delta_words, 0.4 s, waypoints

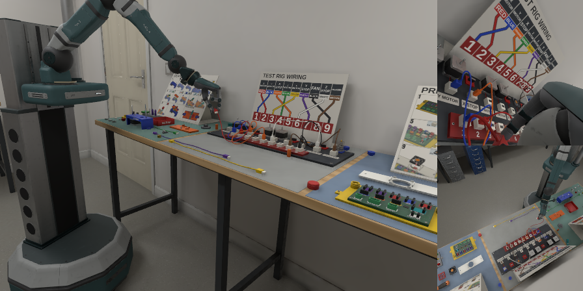R -10 158 1134, 25 96 -16, 97 -23 12, 4, tips 15 34 125, 15 60 126, 7 45 63. Base. Camera 297, 1 27 96, 100 -3 0

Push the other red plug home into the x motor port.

R near 1 tipaway 0 close 4t501510497i501490497m500500500 B416499508
